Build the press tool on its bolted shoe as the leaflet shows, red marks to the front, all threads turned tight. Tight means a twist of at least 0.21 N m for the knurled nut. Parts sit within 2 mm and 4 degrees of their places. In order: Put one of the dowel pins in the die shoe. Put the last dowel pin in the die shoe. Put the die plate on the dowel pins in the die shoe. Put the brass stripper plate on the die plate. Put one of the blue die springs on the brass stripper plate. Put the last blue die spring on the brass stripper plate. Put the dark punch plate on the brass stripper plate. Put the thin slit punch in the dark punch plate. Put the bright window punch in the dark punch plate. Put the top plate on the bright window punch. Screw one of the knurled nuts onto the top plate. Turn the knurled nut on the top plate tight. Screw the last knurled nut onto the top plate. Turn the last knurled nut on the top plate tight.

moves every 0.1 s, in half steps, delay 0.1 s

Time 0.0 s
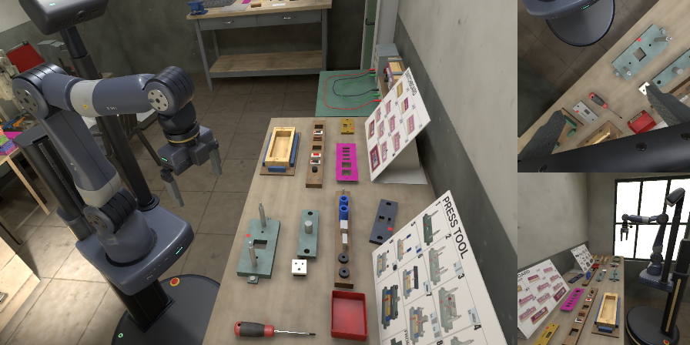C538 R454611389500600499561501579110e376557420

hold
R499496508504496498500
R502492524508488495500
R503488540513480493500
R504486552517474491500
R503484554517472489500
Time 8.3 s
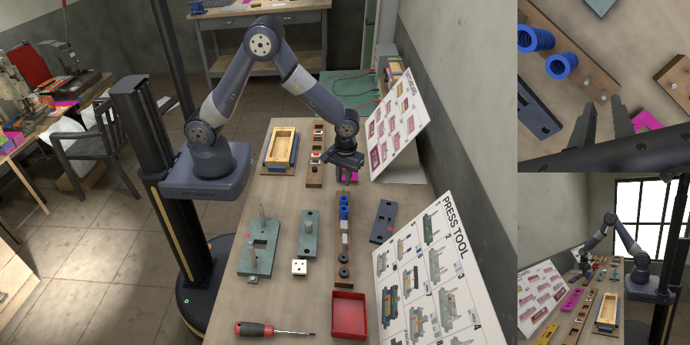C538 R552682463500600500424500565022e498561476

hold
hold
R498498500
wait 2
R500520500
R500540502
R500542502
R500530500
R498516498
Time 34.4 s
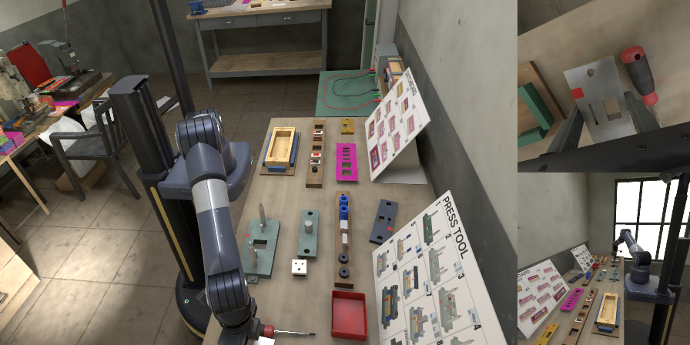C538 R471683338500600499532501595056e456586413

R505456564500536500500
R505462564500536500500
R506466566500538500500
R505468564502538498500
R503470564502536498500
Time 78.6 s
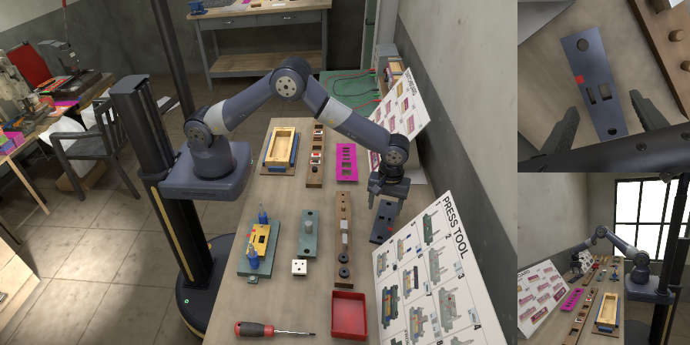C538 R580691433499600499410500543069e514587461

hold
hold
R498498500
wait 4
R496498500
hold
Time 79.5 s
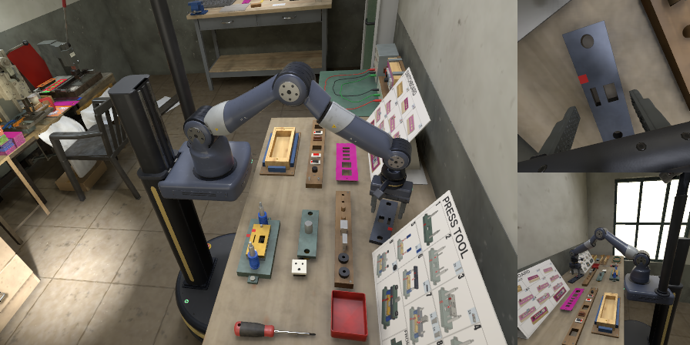C538 R580692433500600499410500543069e515588460

hold
hold
R498512498
R496528496
R496536498
R496534500
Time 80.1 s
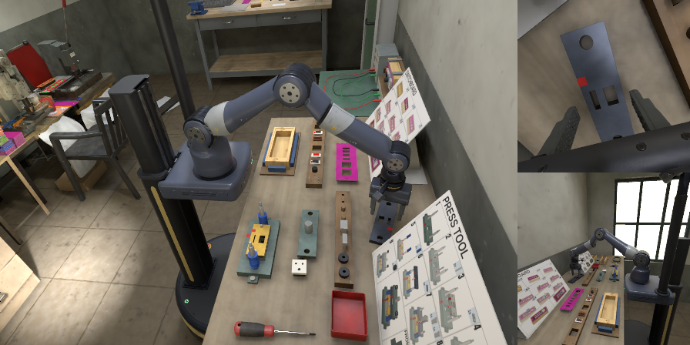C538 R580696432500600499410500543069e516590460

R498526500
R498516500
R498508500
hold
hold
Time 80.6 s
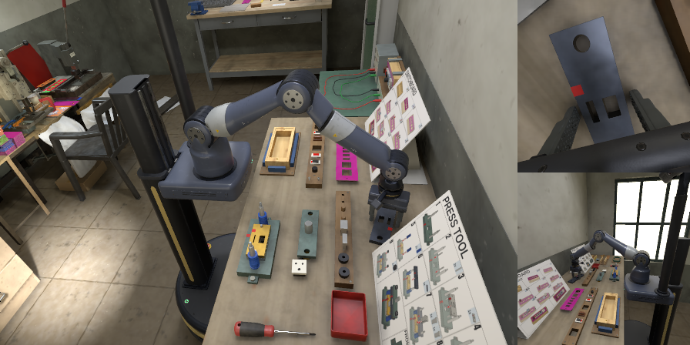C538 R579702433500600499410500543069e517593459

R498498500500500500492
hold
hold
hold
R498498500500500500460
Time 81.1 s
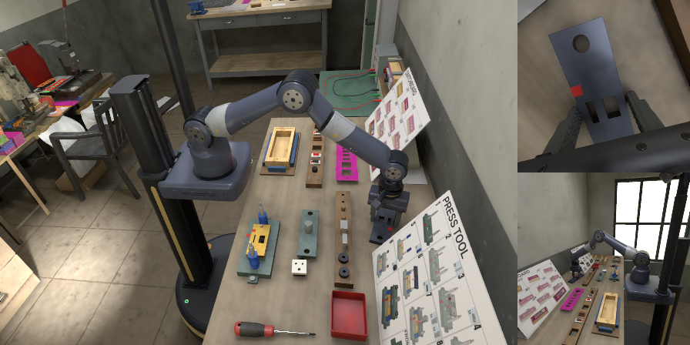C538 R579702433500600499410500543061e517593459

R498498500500500500460
R498498500500500500490
R498498500500500500490
R498498500500500500490
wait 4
R492470499
R482442498500502500500
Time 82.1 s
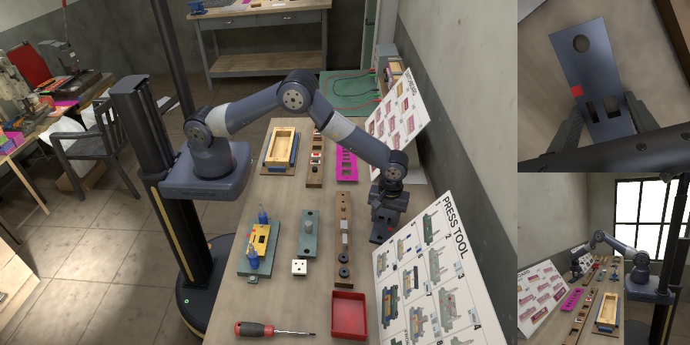C538 R579701433499600500410500543056e516592459

R467414493500512498500
R449400490500526500500
R429412488500550500500
R417438487500572500500
R408460486500584500500
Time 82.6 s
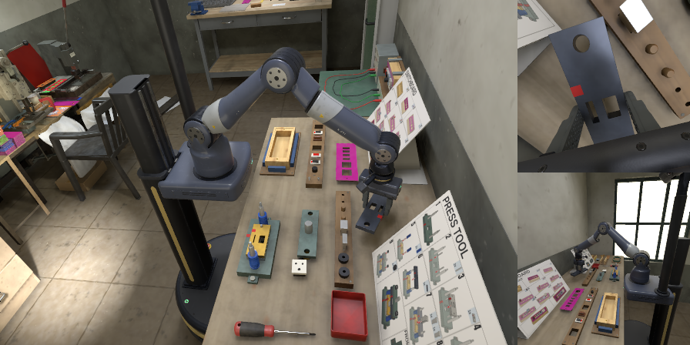C538 R565682430500600499426500568056e503572460

R412468485500584500500
R410472486500584500500
R410474486500584500500
R410476486500582502500
R408474486500584502500
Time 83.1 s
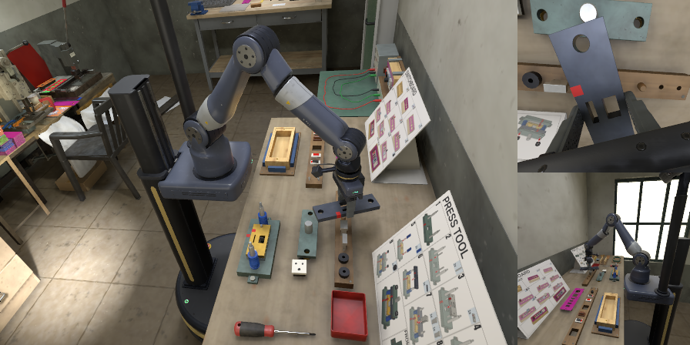C538 R541676427500600499498501600056e487559460

R410474486500584500500
R410476486500584500500
R411476488500582500500
R411474488500584500500
R411476488500584500500
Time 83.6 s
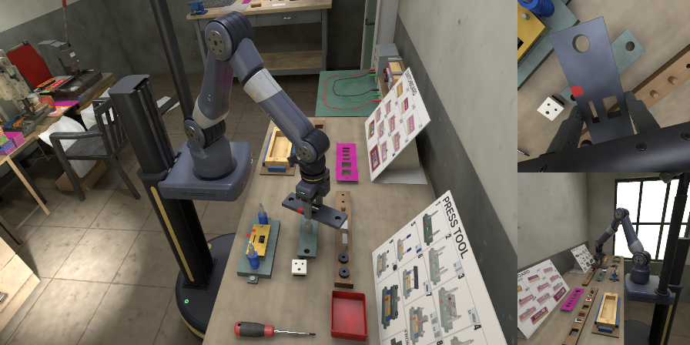C538 R517671423500600499572500570056e472550462

R412476485500584500500
R412476485500582500500
R410476486500580502500
R406480486500568502500
R408488486500548500500
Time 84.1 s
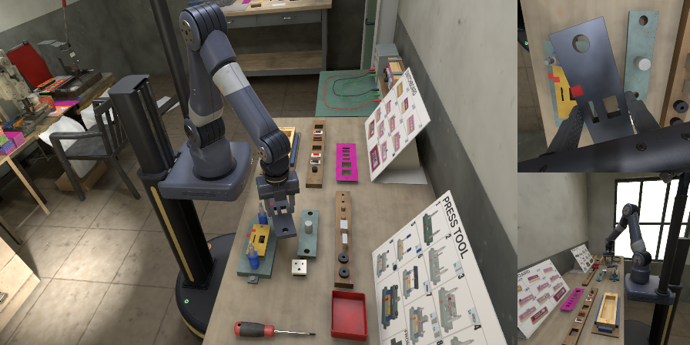C538 R492666419500600499600500499056e458545465

R425498488500526500500
R449506492
R476504496
hold
hold
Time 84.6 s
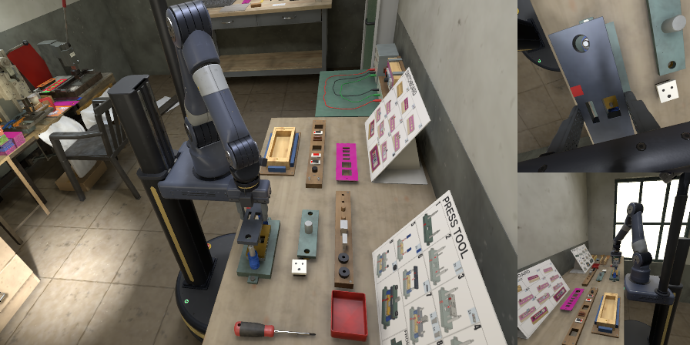C538 R477668417500600499598500482056e453544465

R502494500500500500500
R500494500
R500496500
R500512500
R500526500
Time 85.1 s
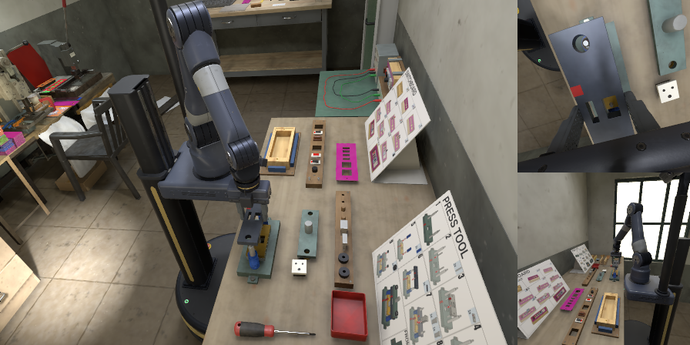C538 R478668417500600499598500482056e454545463

R500528502
R500522502
R500522500
R498526500
R498526500
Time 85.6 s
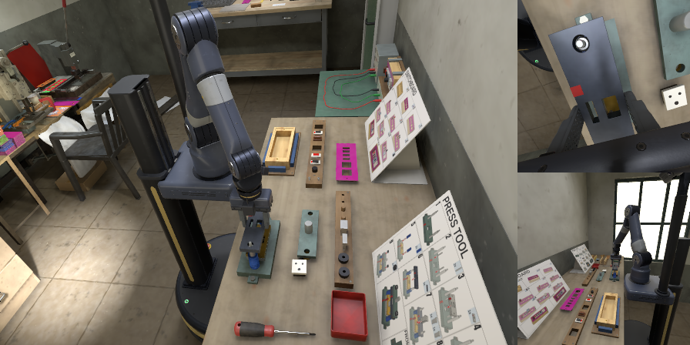C538 R478678417500600499598500482056e458548456

R498520500
R498512502
R496506502
hold
hold
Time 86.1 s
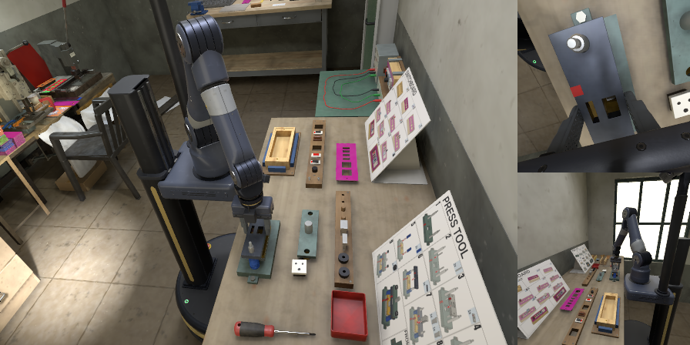C538 R478683417500600499598500482056e460550452

R498502502500500500510
hold
hold
R498500500
hold
hold
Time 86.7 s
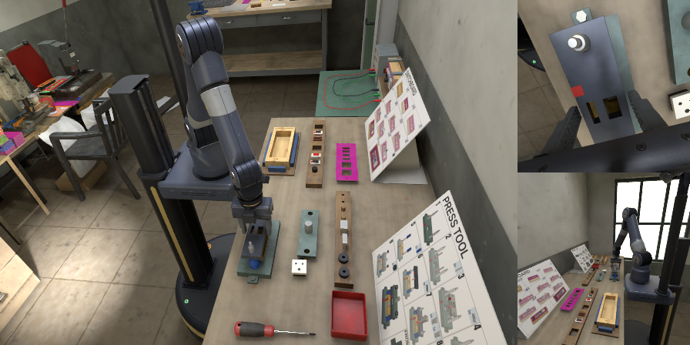C538 R478684417500600499598500482066e460551452

hold
hold
hold
R500500502
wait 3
R500474500
R504452500
R514454499
R528470498500500500462
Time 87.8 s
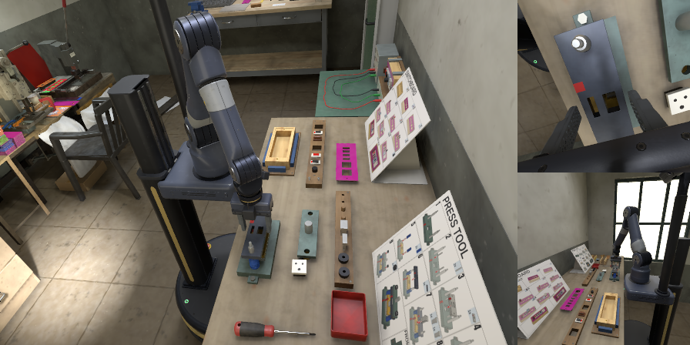C538 R479677417500600499598500482066e458547458

R558484493
R583496489
R599504488
R603508487
R601512487
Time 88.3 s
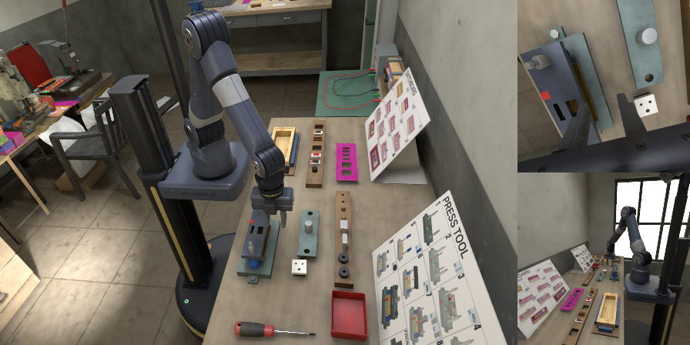C538 R499675414500600499598500482029e469551456

R601514487
R603516487
R601516487
R601518487
R595516488
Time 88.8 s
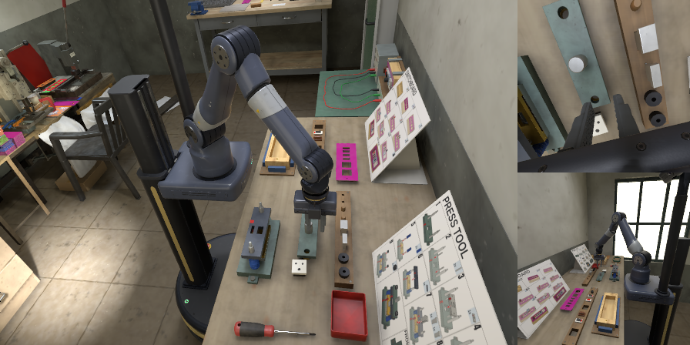C538 R527679410500600499598500482028e485562451

R579514489
R556508493
R530504495
hold
hold
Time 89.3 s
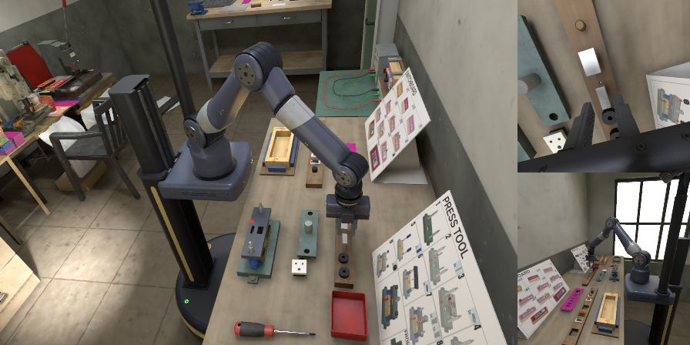C538 R543682408500600499598500482028e493569449

R498498500500500500500
hold
hold
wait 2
R496498500
hold
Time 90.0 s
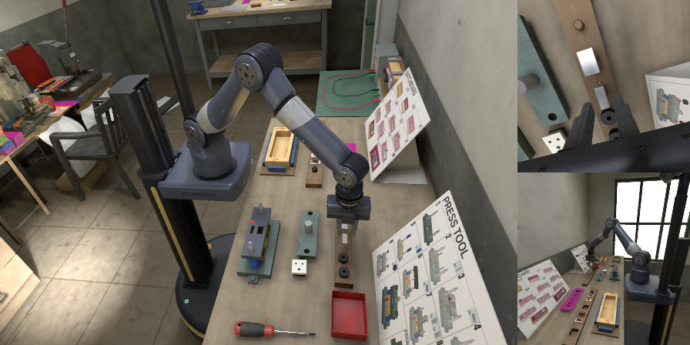C538 R543682408500600499598500482028e493569449

hold
hold
R496516500
R496532500
R496534500500502500500
R498526502
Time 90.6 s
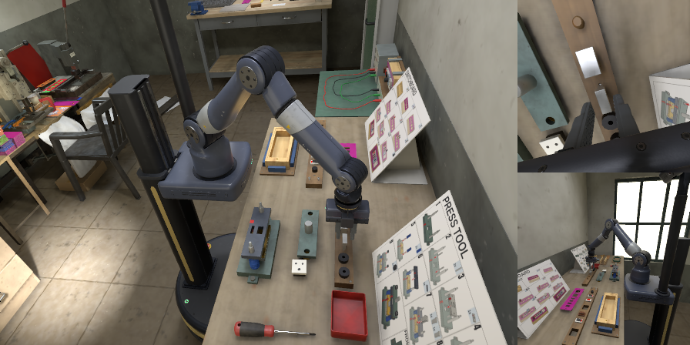C538 R542687408500600499598500481028e494572447

R498514502
hold
hold
R498498500500500500491
hold
hold
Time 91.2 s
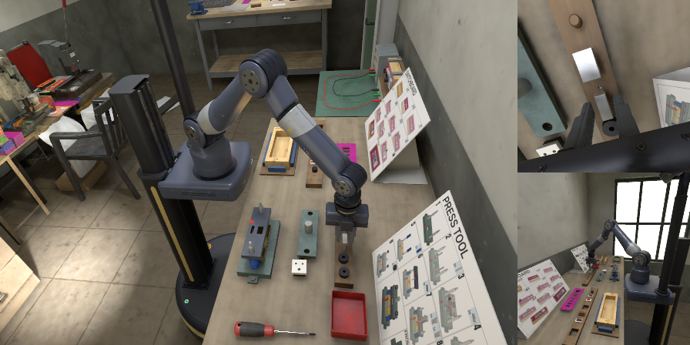C538 R542689408500600499598500481023e495573447

hold
R498498500500500500481
hold
hold
hold
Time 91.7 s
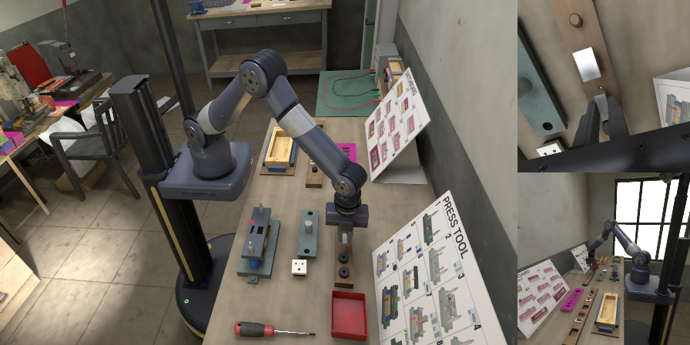C538 R542689408499600499598500481013e495573447

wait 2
R500474500
R498448500
R486428503
R468420505
R441428509
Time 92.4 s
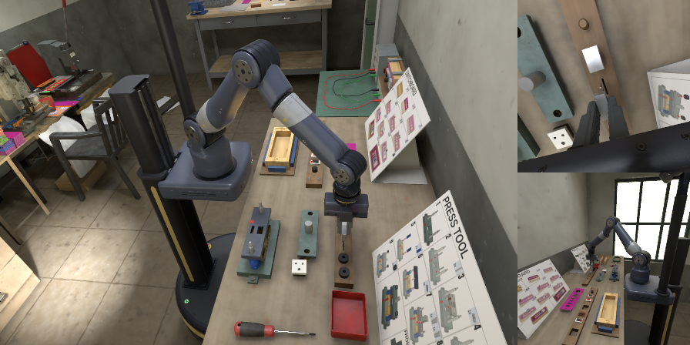C538 R539675408500600499598500481013e488564451

R417440511
R403452512
R397460515
R395470515
R395478515498498502500
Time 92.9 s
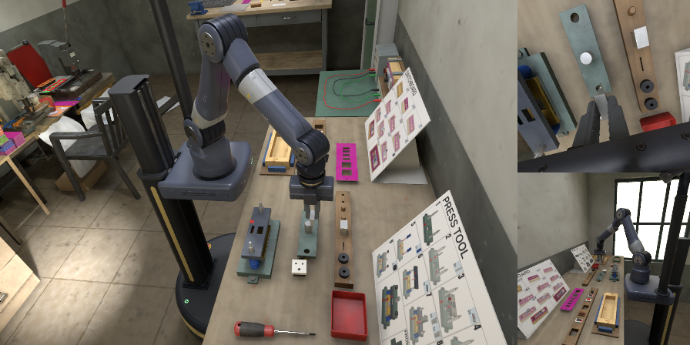C538 R514663412500600499598500481013e470550459

R393480513
R391480515
R393484515
R397492515
R411502512
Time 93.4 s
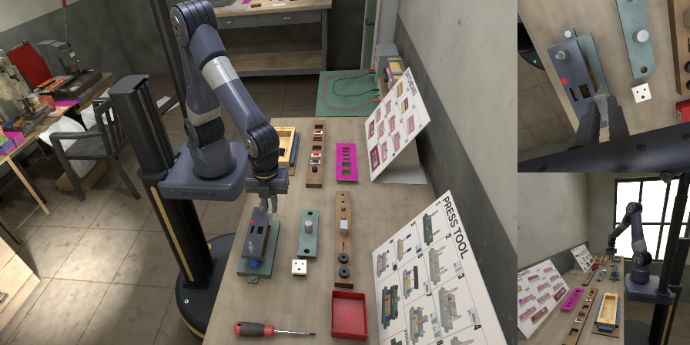C538 R484659416500600498598500482013e453543469

R434512508
R458528504
R482538502
R496528502
hold
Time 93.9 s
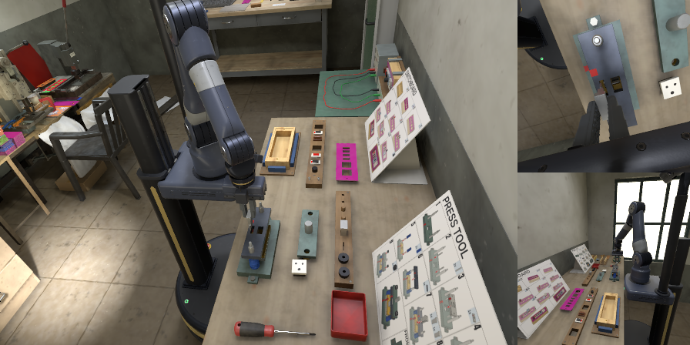C538 R475666417499600499598501482013e452543467

hold
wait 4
R500500498
hold
hold
hold
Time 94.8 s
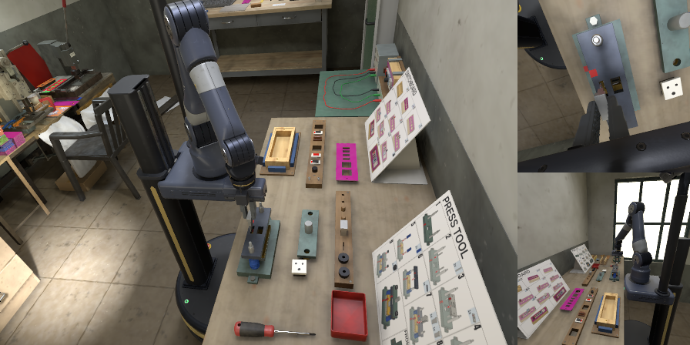C538 R475666417499600498598501482013e452543467

R500502500
R500506500500500498500
R498508500
R498510500
R500510500
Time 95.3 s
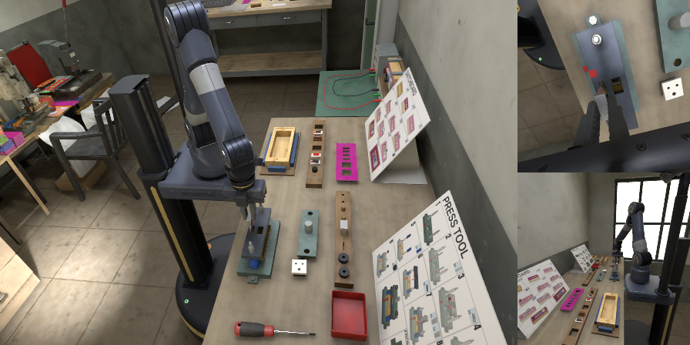C538 R474668417500600498598500482013e452544465

R500510500
R500510500
R500510500
R500508500
R500508500
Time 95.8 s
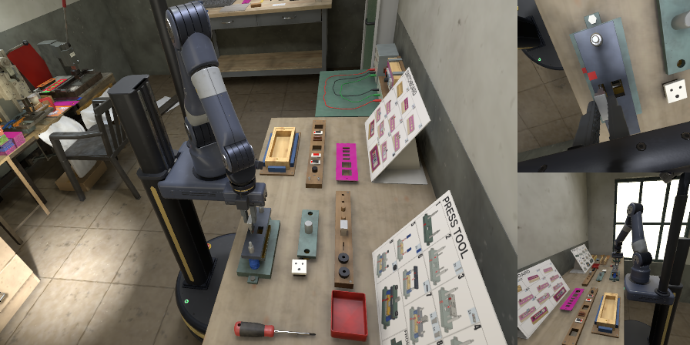C538 R475671417500600498598500482013e453545463

R500510500
R500510500
R500510500
R498510500
R498510500
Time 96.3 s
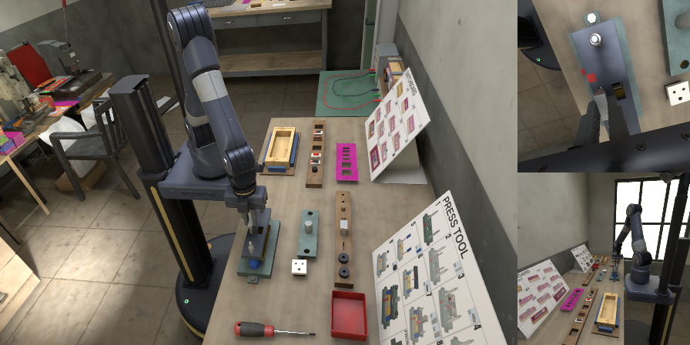C538 R475674417500600498598500482013e454546461

R500508500
R500510500
R500510500
R500510500
R498510500
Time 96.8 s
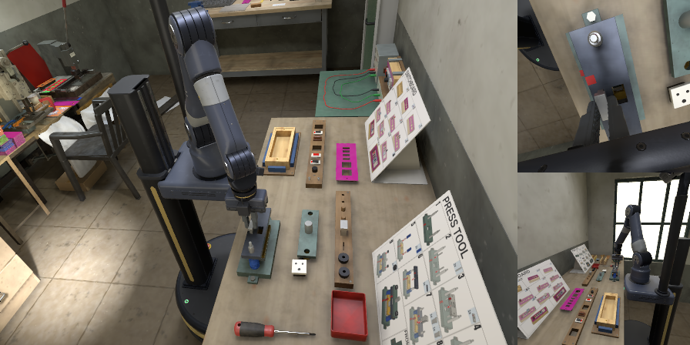C538 R475677417500600499598500482013e456547458

R498510500
R500508500
R500508500
R498510500
R498508500
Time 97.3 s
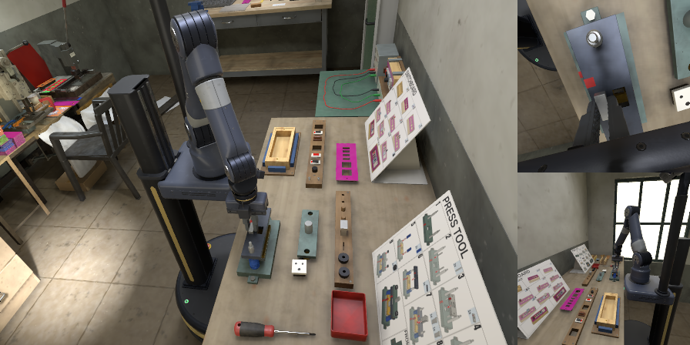C538 R475680417500600498598500482013e457548456

hold
R500498500
hold
hold
hold
hold
hold
R498500500500500500511
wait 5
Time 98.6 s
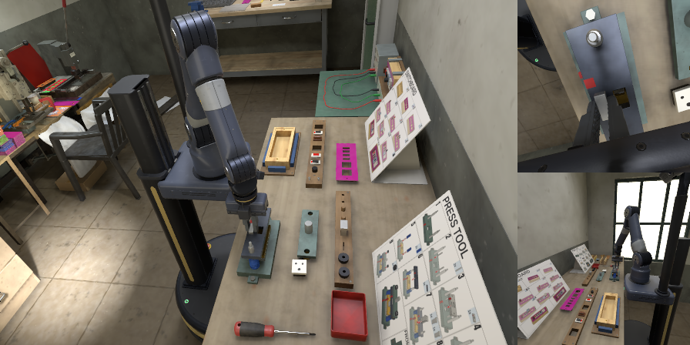C538 R475680417500600499598500482017e457548455

hold
hold
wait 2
R504474500
R510452501500498500500
R530452503500488500500
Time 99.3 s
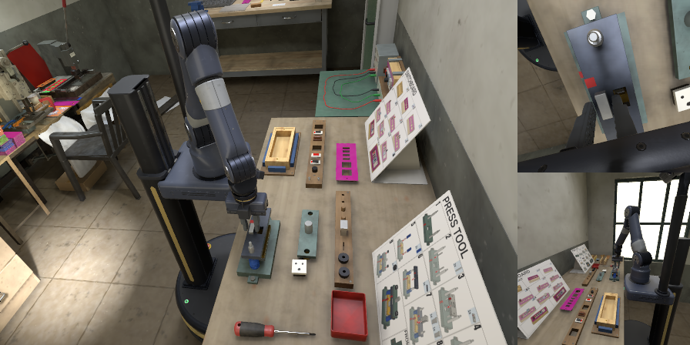C538 R475676417500600499598500482024e455546460

R554468503500474500524
R581486505500450500500
R597502506500430500500
R603514507500424500500
R605520507502422500500
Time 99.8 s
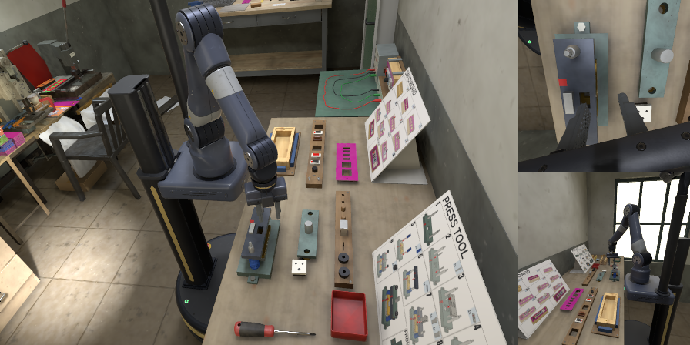C538 R494671418500600498597501525048e464548461

R605522507502420500500
R603522507500422500500
R603522509500422498500
R603522507502422498500
R601522507502426500500
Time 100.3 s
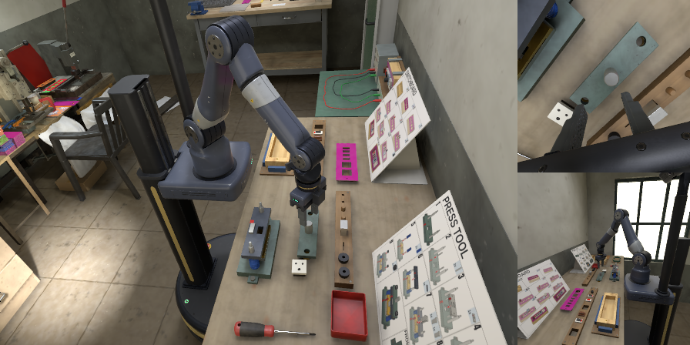C538 R523677420500600499554501584048e482557457

R597522508500436500500
R579518505500460498500
R554512503
R528506502
R508500501
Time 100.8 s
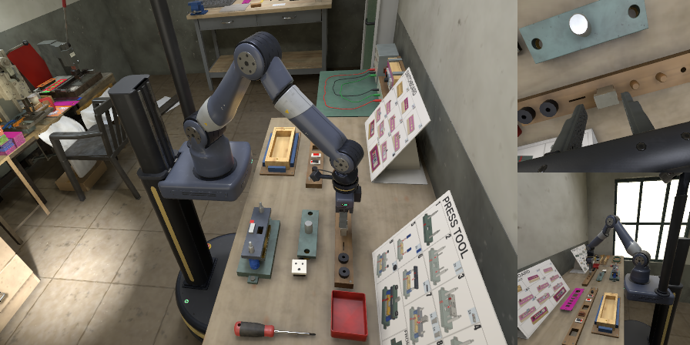C538 R545682421500600499518501598048e494566456

hold
hold
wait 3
R496498500
hold
hold
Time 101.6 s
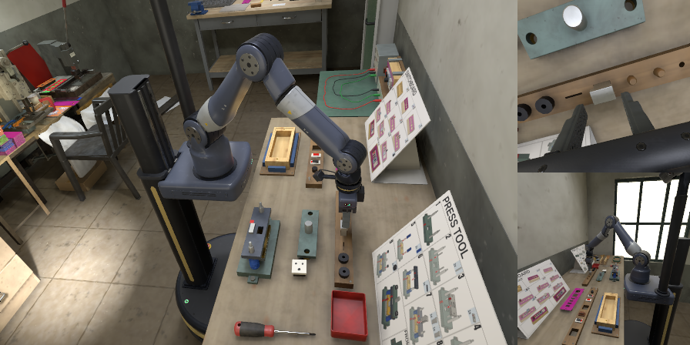C538 R545682421500600499518500598048e494566456

hold
R496518500
R492534501
R494536501500498500500
R496526500
R498514500
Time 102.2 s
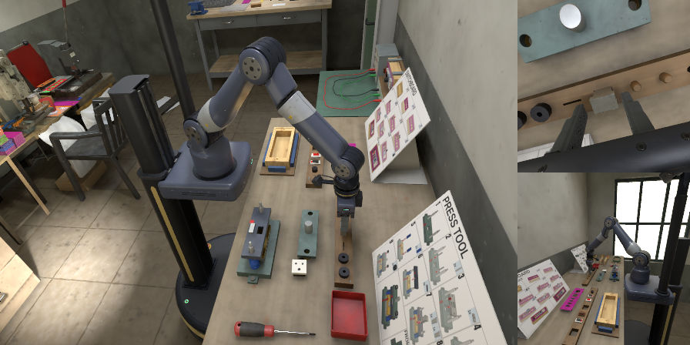C538 R544688421500600500517500598048e496569454

hold
hold
R498498500500500500491
hold
hold
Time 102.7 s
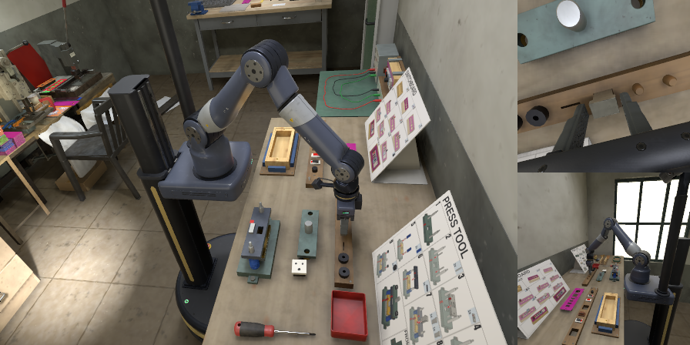C538 R544689421500600500517500599039e496569454

hold
R498500500500500500461
hold
hold
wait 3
R500474500
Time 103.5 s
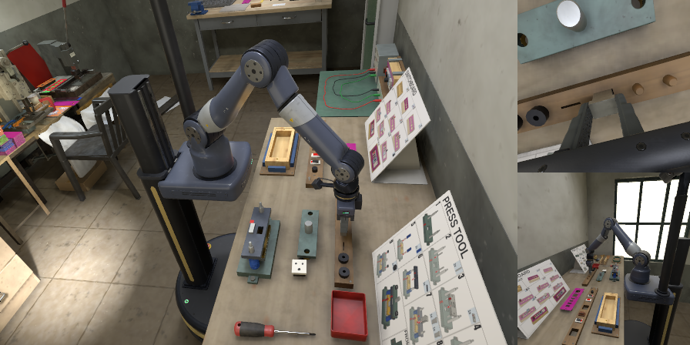C538 R544689421500600500517500599034e496569454

R498446500
R484424499
R466420497
R439424495
R415440493
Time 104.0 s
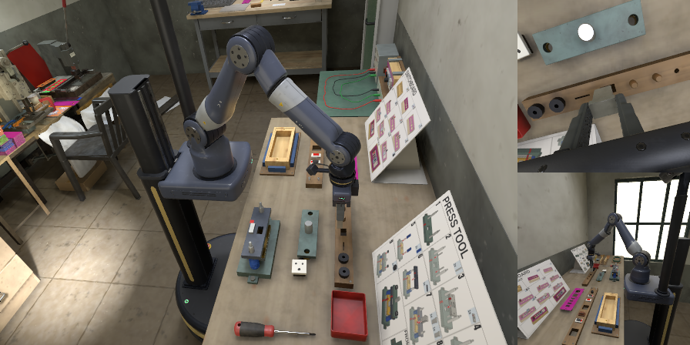C538 R537671421500600499517501598034e485558459

R401452492
R395460491
R393470491
R393476491498502500500
R393478491
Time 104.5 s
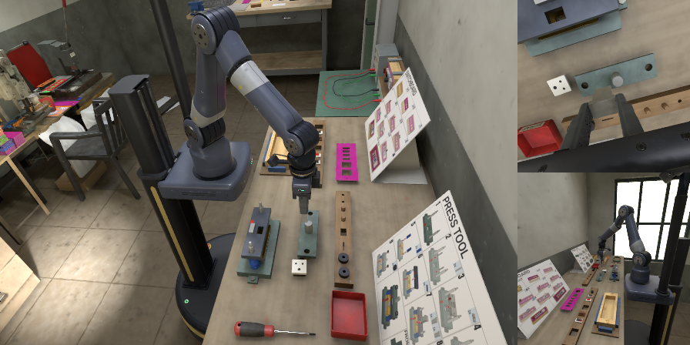C538 R509662419501600499518501598034e465547464

R391476489
R393478489500500502500
R401482490
R427498494
R458518498
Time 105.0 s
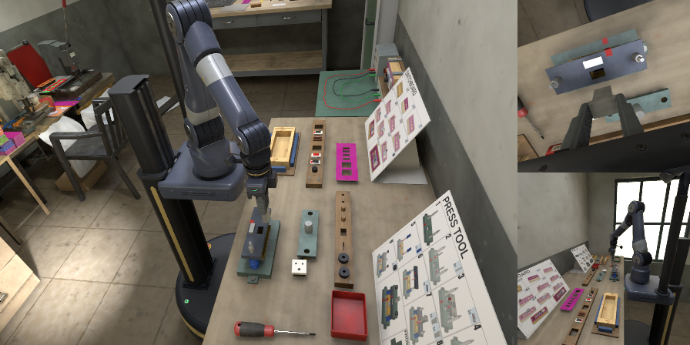C538 R482658417500600499518501598034e452542471

R482538500
R494546499
R500530500
hold
R500498500
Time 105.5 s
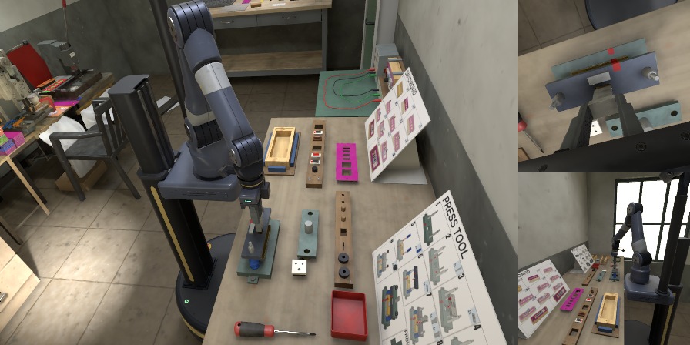C538 R480666416500600499518501598034e454544465

hold
hold
hold
R502500500
hold
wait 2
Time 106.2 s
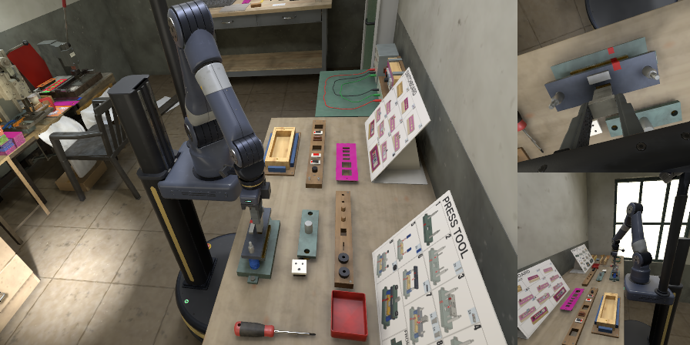C538 R481666416500600499518501598034e454544465

R500500500
R500504500
R498508500
R498510502
R498510502
R500508500
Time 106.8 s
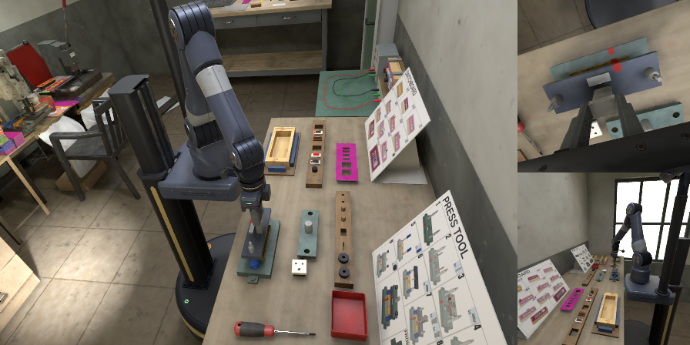C538 R480669416500600499518501598034e455545463

R500508500
R500508500
R500510500
R500510500
R500508500
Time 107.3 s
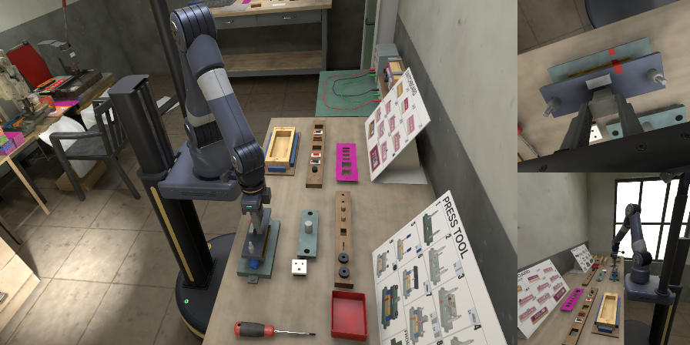C538 R480672416500600499518501598034e456546461

R500508500
R500508500
R500508500
R500510500
R500510500
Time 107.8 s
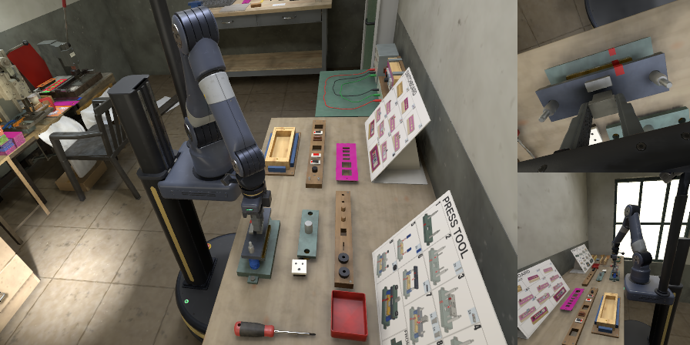C538 R480675416500600499518501598034e458547459

R500508500
R500508500
R500508500
R500510500
R500510500
